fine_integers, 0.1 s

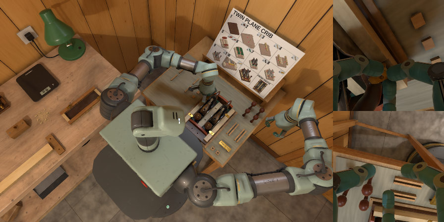R 560 -312 146, 0 0 -100, -96 26 0, 39, tips 0 -28 146, 24 14 147, -24 14 146. L 498 66 58, 1 -11 -99, 3 99 -11, 9, tips 0 7 131, 14 -7 132, -13 -6 132. Base. Camera -53 -159 1153, 28 27 -92, 70 -72 0
55959,-31242,14620,-19071,24962,95,3928,0,-2774,14628,2359,1365,14655,-2422,1389,14649,49773,6594,5831,473,31278,-1788,857,0,651,13123,1432,-714,13245,-1308,-590,13234,0,0,0

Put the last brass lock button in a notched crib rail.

55964,-31220,14625,-19073,24961,96,3956,0,-2792,14631,2397,1374,14666,-2385,1366,14682,49809,6610,5430,499,31182,-1746,0,0,634,13066,845,-589,12940,-608,-491,12934,5,1,-1
